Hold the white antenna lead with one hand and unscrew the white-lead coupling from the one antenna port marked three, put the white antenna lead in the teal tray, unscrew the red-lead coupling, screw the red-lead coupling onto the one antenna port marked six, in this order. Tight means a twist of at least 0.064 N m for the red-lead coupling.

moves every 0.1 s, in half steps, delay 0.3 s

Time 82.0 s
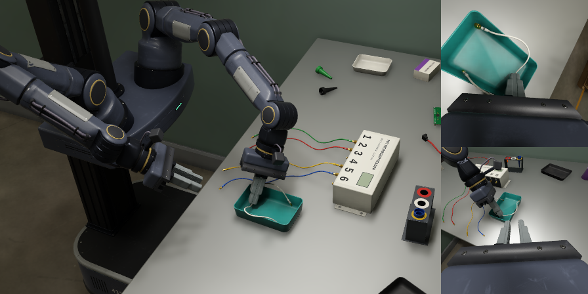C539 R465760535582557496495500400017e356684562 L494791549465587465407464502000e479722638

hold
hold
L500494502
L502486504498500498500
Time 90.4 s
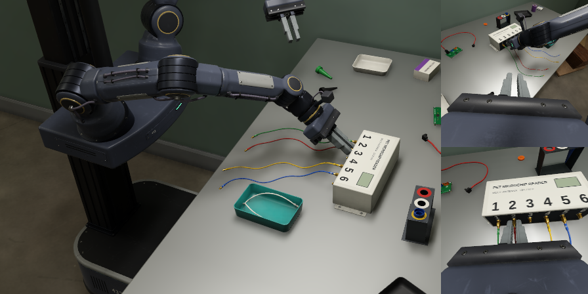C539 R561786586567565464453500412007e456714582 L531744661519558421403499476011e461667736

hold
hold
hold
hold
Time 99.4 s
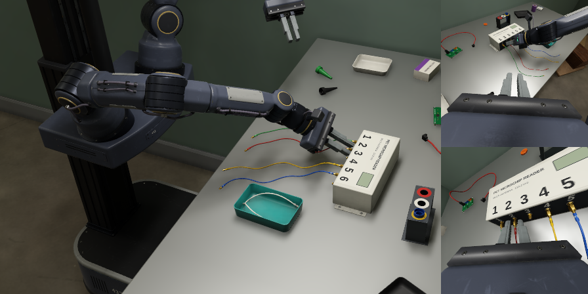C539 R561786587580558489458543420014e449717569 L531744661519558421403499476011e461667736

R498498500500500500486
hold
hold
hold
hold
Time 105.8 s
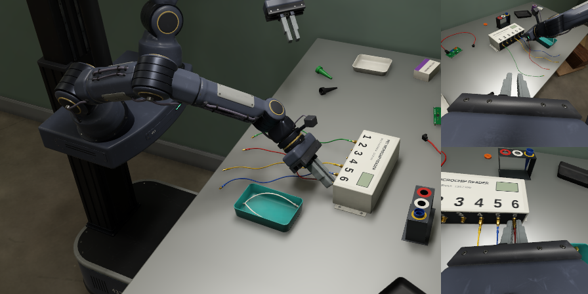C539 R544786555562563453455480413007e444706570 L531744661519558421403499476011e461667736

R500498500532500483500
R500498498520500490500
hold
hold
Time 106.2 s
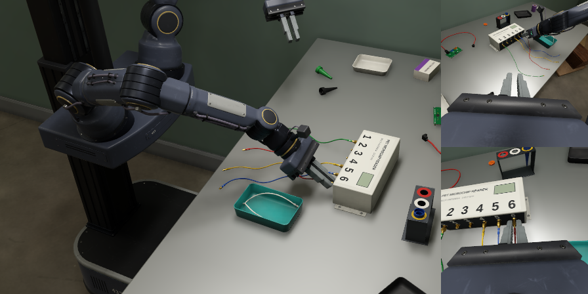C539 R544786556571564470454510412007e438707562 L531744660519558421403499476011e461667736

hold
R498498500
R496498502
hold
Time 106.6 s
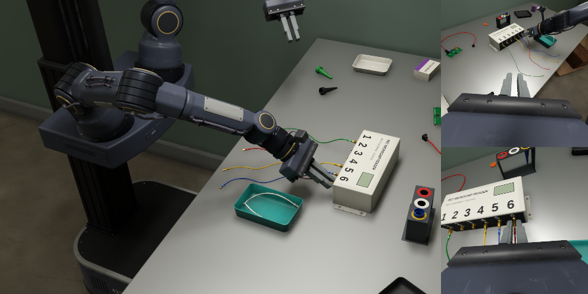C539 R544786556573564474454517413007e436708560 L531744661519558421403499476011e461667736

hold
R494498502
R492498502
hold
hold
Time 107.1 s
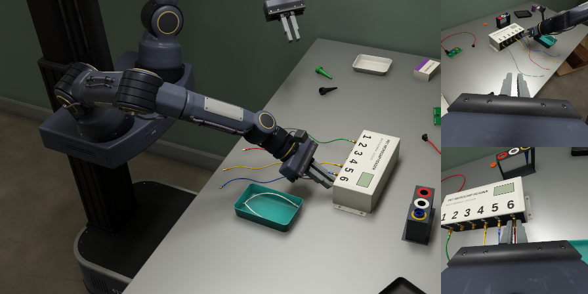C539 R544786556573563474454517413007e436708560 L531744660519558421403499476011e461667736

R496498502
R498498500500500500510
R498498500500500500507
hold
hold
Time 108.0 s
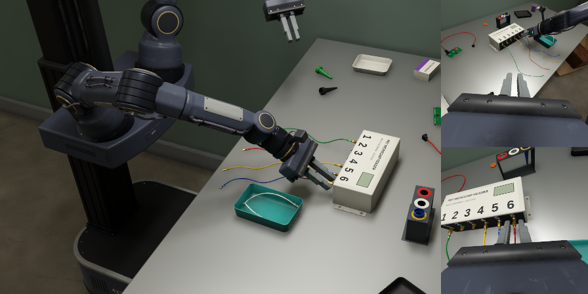C539 R544786556573563474454517413014e436708560 L531744660519558421403499476011e461667736

R498498500450502525500
R498498498450502525500
R498498498450500525500
R498498498450500525500
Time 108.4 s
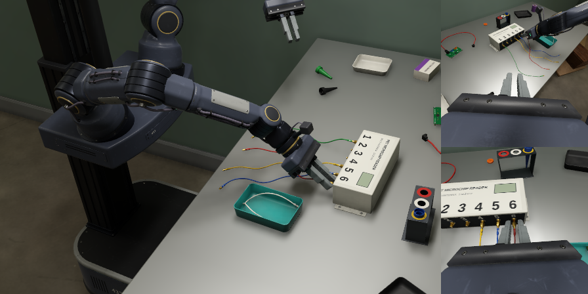C539 R545786555566564461454493412014e441706566 L531744661519558421403499476011e461667736

R498496500454500523497
R498496500470500515500
hold
hold
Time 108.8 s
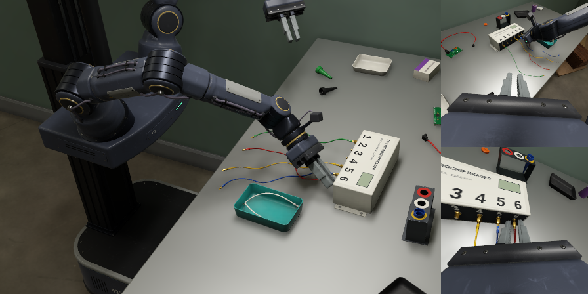C539 R545786555555557439459455421014e450707577 L531744661519558421403499476011e461667736

R498500500500502500500
R498500500
R498498500500500500500
hold
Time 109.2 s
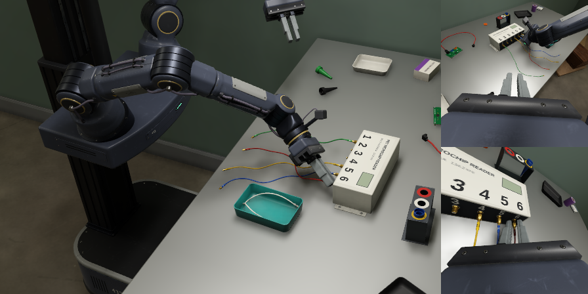C539 R545786555551552432462442428011e453708582 L531744661519558421403499476011e461667736

hold
R498500500
hold
hold
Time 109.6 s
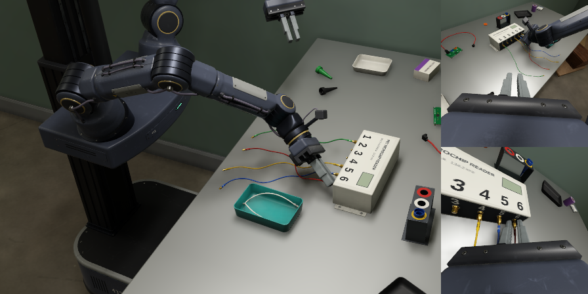C539 R545786555550552431462442428011e453708582 L531744661519558421403499476011e461667736

R498502504
R498508508
R496518502
R492526492
R488518484
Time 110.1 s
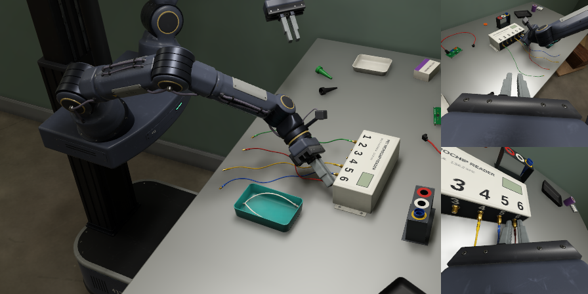C539 R545786555550552431462442428011e454709582 L531744661519558421403499476011e461667736

R488498482
R494474496
R504462514
R510472522
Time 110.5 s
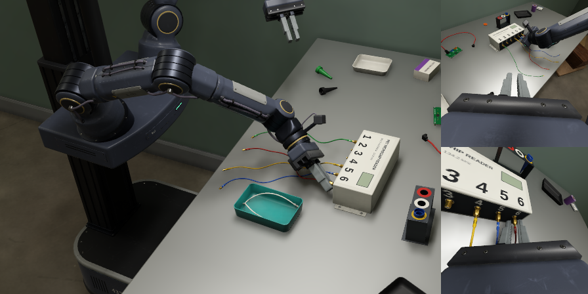C539 R544789553550552431462442428012e454710581 L531744661519558421403499476011e461667736

R508494520
R500522504
R492536486
R486526478
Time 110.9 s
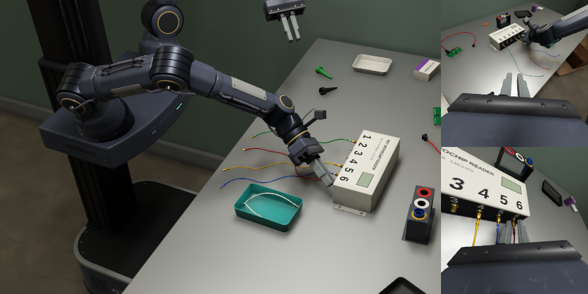C539 R544785555550553432462442428012e453708582 L531744661520558421403499476011e460667736

R486502480
R496474496
R504462514
R514470524
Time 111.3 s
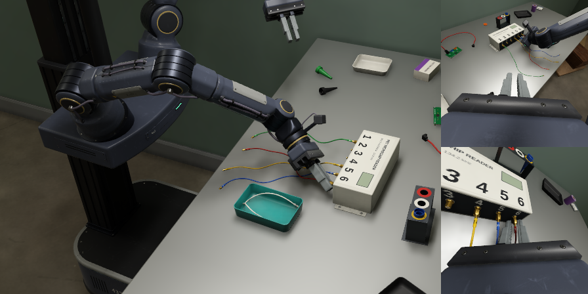C539 R543790553550552431462442428011e454710581 L531744660519558421403499476011e461667736

R512490520
R500522504
R492534486
R486524478
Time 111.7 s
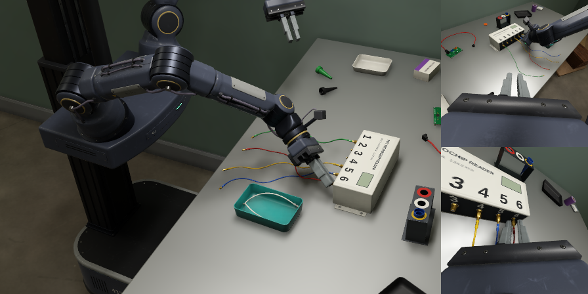C539 R544785555550553432462442428012e453708582 L531743661520558421403499476011e460667736

R488502478
R496476496
R504464514
R510472522
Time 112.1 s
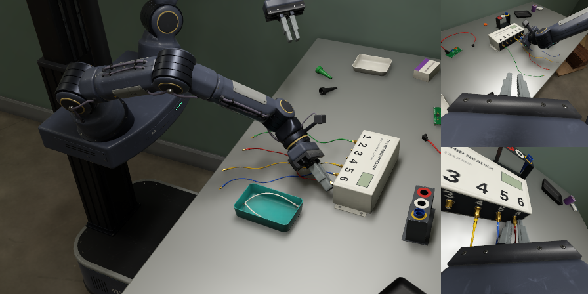C539 R544789553550552431462442428011e454710581 L531744660519558421403499476011e461667736

R508494520
R500522504
R492534488
R486524478
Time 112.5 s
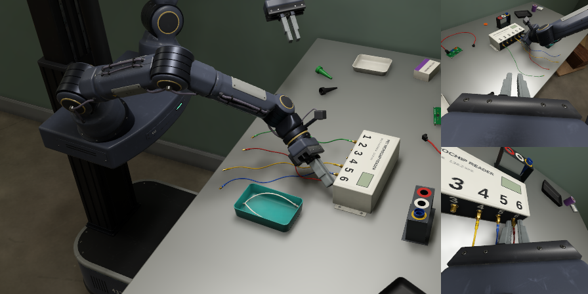C539 R544785555550553431462442428012e453708582 L531744661520558421403499476011e460667736

R486500480
R494476494
R504466514
R512472524
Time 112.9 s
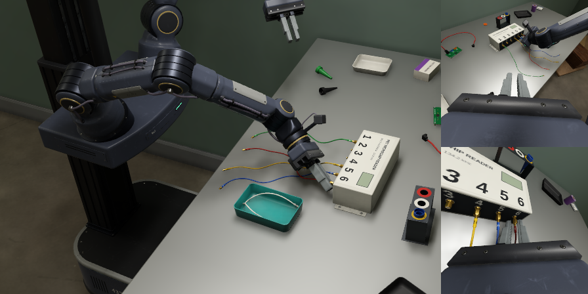C539 R544789553550552431462442428011e454710581 L531744660519558421403499476011e461667736

R514490522
R502522504
R492536488
R486524478
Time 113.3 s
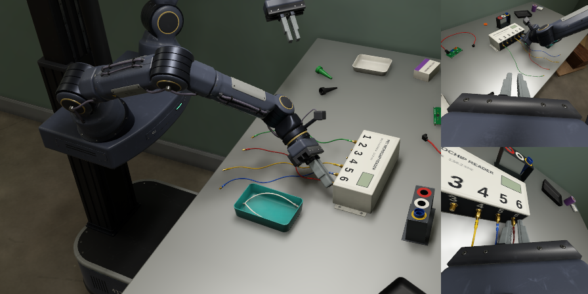C539 R544786555550553432462442428012e453708582 L531744661520558421403499476011e460667736

R486502480
R494476496
R504466514
R512472522
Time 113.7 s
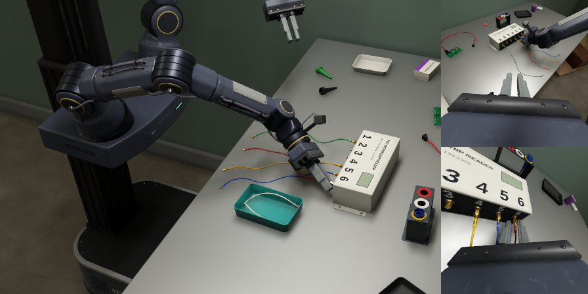C539 R544789553550552431462442428011e454710581 L531744660519558421403499476011e461667736

R510496520
R500524504
R492534488
R486524480
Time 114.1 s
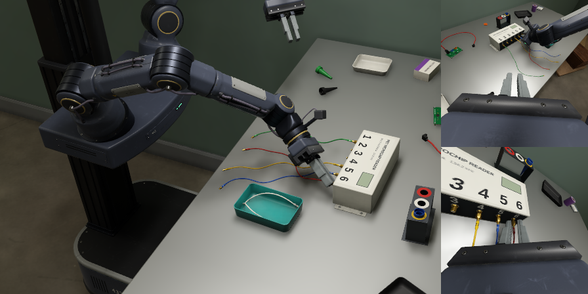C539 R544785555551553432462442428012e453708582 L531744661520557421403499476011e460667736

R486502480
R494476494
R504466512
R512474522
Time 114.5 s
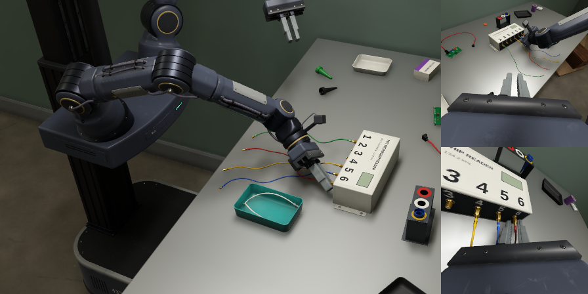C539 R544789553550552431462442428011e454710581 L531744660519558421403499476011e461667736

R514490522
R500520506
R492532488
R486524480
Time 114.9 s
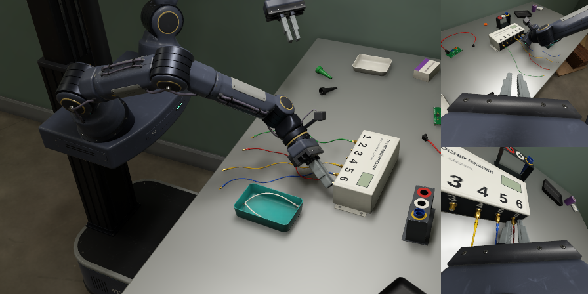C539 R544786555550553432463442428012e453708582 L531743661520558421403499476011e460667736

R486502480
R494476494
R504466512
R512474522
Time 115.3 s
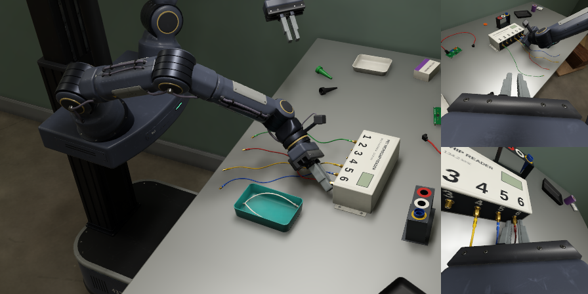C539 R544789553550552431462442428011e454710581 L531744660519558421403499476011e461667736

R516486526
R502518506
R492534488
R486524480
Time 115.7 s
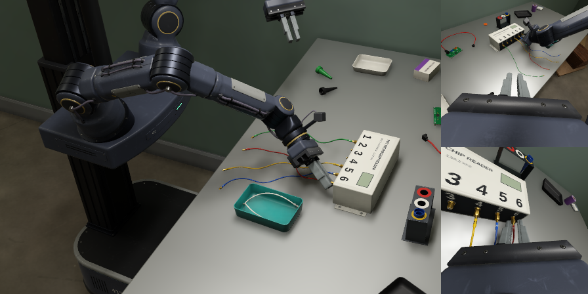C539 R544786555550553432462442428012e453708582 L531743661519558421403499476011e460667736

R488502480
R494476494
R502466510
R508470518
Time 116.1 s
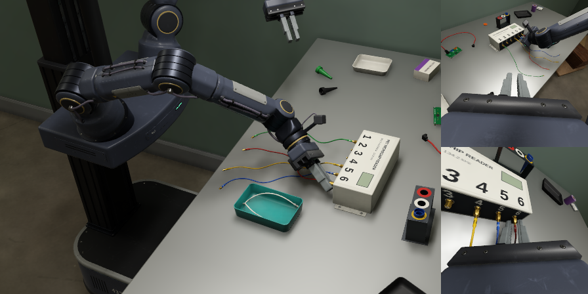C539 R544789553550552431462442428012e454710581 L531744660519558421403499476011e461667736

R512476518
R514478516
hold
hold
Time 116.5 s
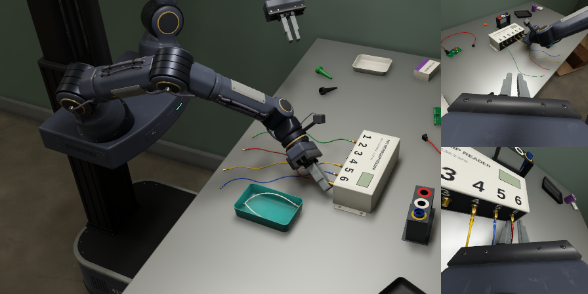C539 R542788553549554431463442428012e453708581 L531744660519558421403499476011e460667736

hold
hold
hold
R496502498
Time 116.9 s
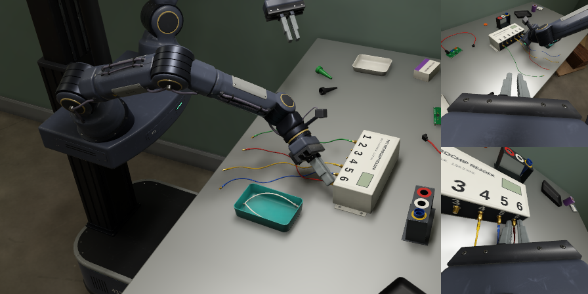C539 R545785555550553431462442428011e453708582 L531743661520557421403499476011e460667736

R496504498
hold
hold
hold
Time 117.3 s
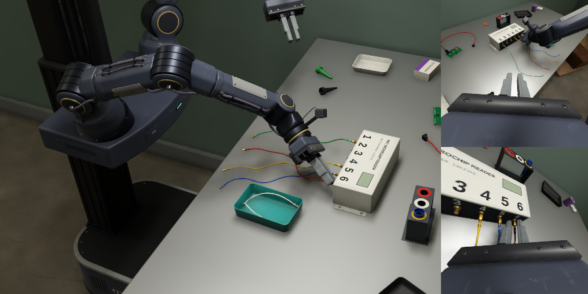C539 R545786555550552431462442428011e453708582 L531744661519558421403499476011e461667736

R498500496
R498502494500500500489
R498502494
hold
hold
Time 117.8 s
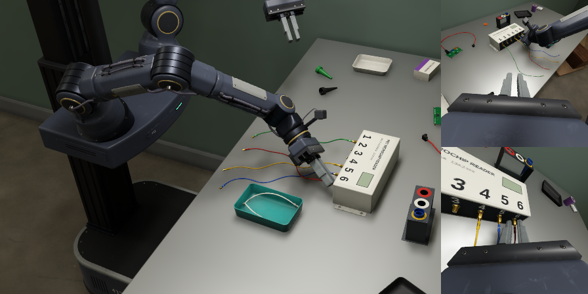C539 R544786555550552431462442428011e453708582 L531744661519558421403499476011e461667736

hold
hold
hold
hold
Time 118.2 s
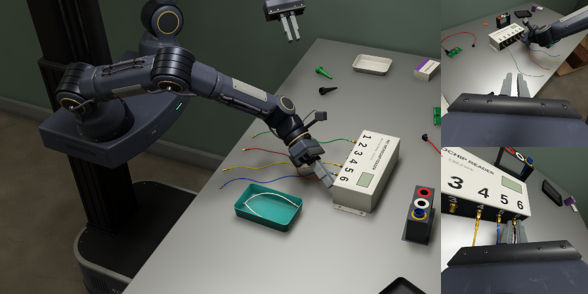C539 R544787554550552431462442428008e453709582 L531744661519558421403499476011e461667736

hold
hold
R500494500
R500494502
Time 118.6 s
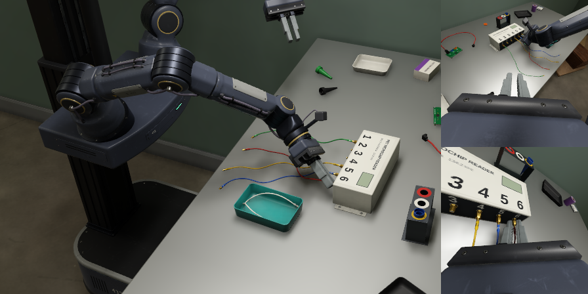C539 R544787554550552431462442428008e453709582 L531744661519558421403499476011e461667736

hold
hold
R500494502512500492500
R500494502524500486500
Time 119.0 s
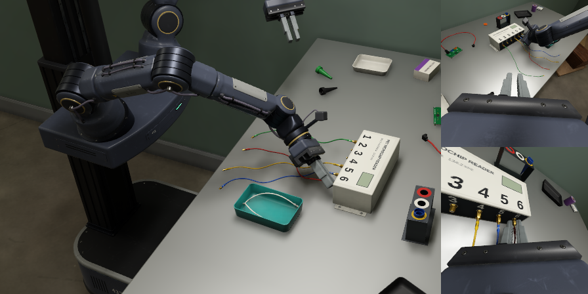C539 R544787554550553431462442428008e453709582 L531744661519558421403499476011e461667736

R500494502530500483500
R500492502528500483500
R498492500518500488500
R498492500
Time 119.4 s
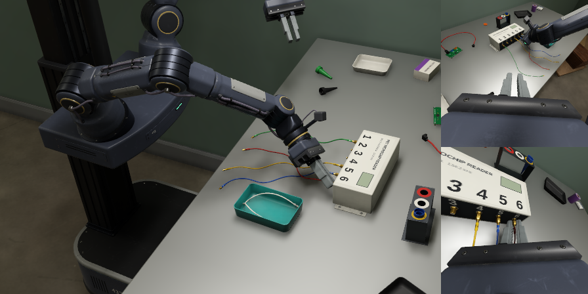C539 R545787554552556436460449424008e452708579 L531744660519558421403499476011e461667736

hold
hold
R500492500512500492500
R500492502524500486500
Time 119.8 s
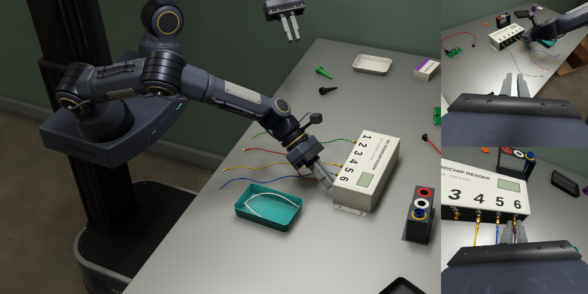C539 R545787555556560443457463418008e448706575 L531744660519558421403499476011e460667736

R500494500530500483500
R498494500528500483500
R498494500518500488500
hold
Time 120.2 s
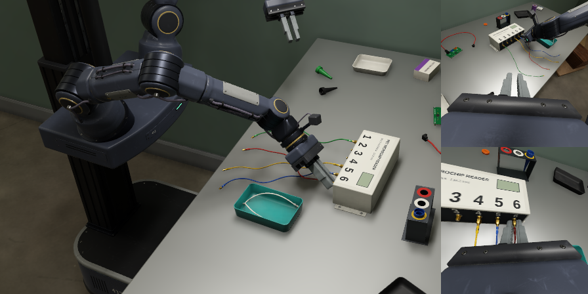C539 R545787555559562448456471415008e446706573 L531744661519558421403499476011e460667736

hold
R498498500500500500500
hold
hold
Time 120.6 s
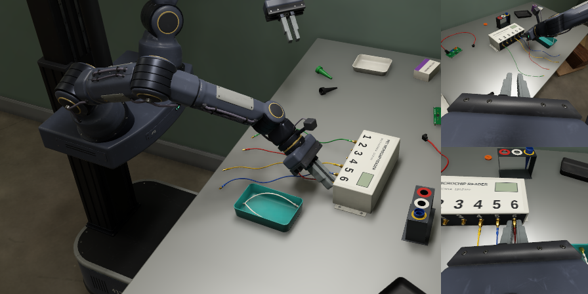C539 R545787555563564457454486412008e443706569 L531744661519558421403499476011e461667736

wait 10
R498498500500500500510
hold
hold
hold
hold
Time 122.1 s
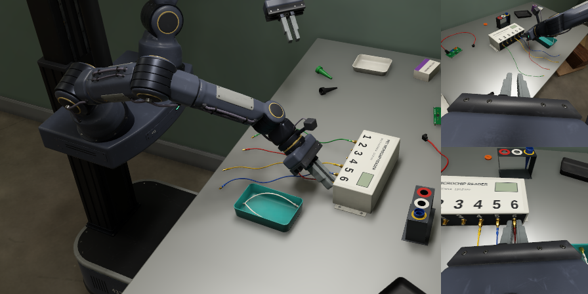C539 R545787555563564457454486412008e443706569 L531744661519558421403499476011e461667736

hold
R496496502
R492492504
R486484506500500498500
R476476510
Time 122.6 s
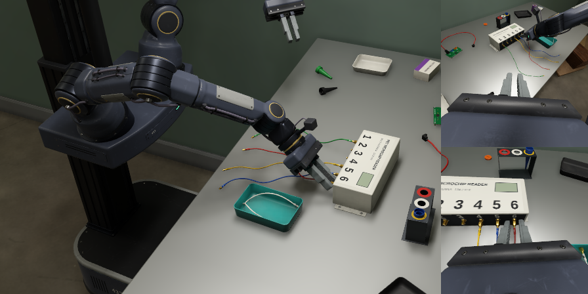C539 R545787555563564457454486412018e443706569 L531744661519558421403499476011e461667736

R464466513500500498540
R448458513502496498540
R434450509504494498540
R420442502504490496540
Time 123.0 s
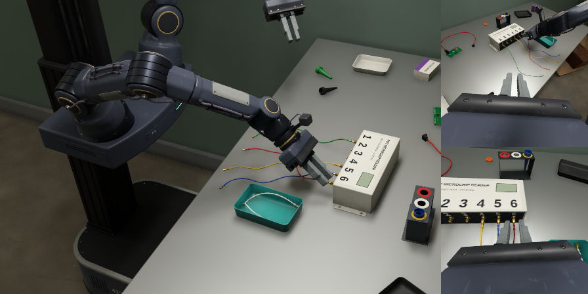C539 R542783557564564457454486412018e441703568 L531744660519558421403499476011e461667736

R408434494504488494538
R400434490504486494500
R400434490506486494500
R398432488506486494500
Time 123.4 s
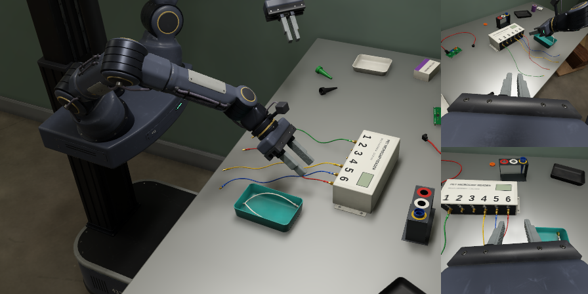C539 R528773558568563461458489410050e429691566 L531744661519557420403499476011e461667736

R398432490506486494500
R396430488506486494500
R400434490506486494500
R412440490504486494500
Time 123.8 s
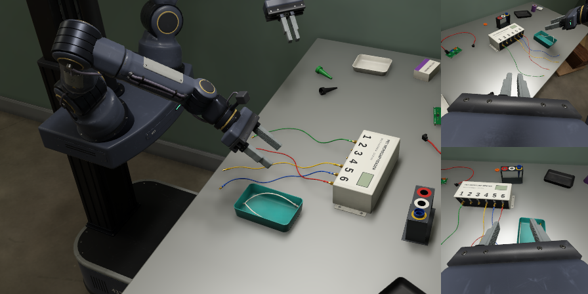C539 R508759556574560470467494406066e405678566 L531744660519558421403499476011e461667736

R428452493504490496500
R450468495502492498500
R470482499
R486492498
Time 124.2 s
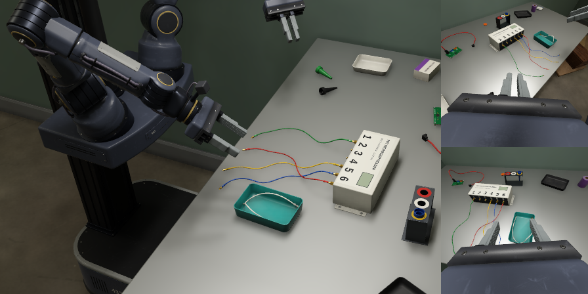C539 R489747554579558479475498403066e382667576 L531744660519558421403499476011e461667737

hold
hold
hold
hold
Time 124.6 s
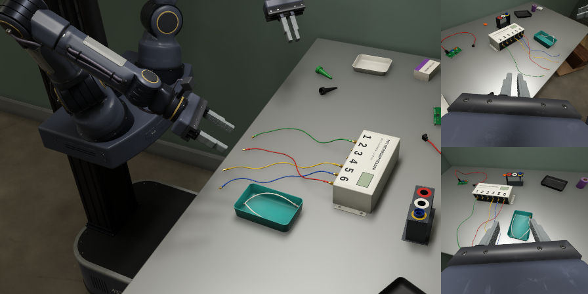C539 R484743554580558481478499403066e375665582 L531744660519558421403499476011e461667737

hold
R498500502
hold
hold
R498500500
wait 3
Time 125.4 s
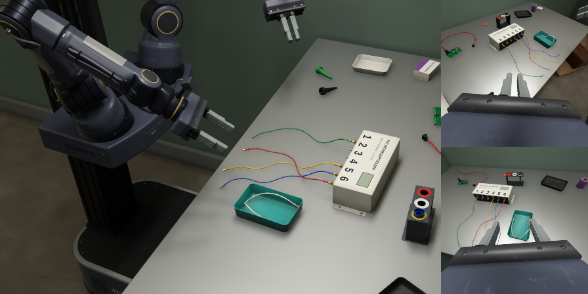C539 R484743554579558481478499403066e375665582 L531744660519558421403499476011e461667736

hold
hold
hold
hold
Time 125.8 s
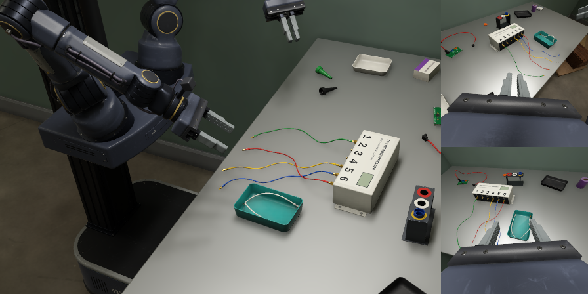C539 R484743554579558481478499403066e375665582 L531744660519558421403499476011e461667737

hold
hold
hold
hold
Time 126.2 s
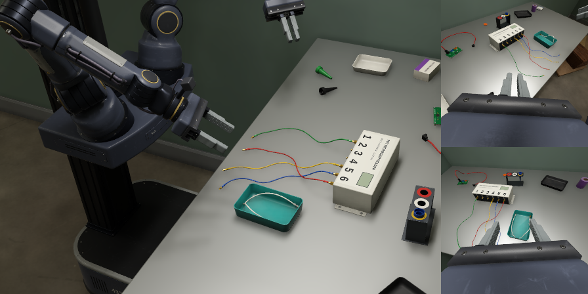C539 R484743554579558481478499403066e375665582 L531744660519558421403499476011e461667736

done
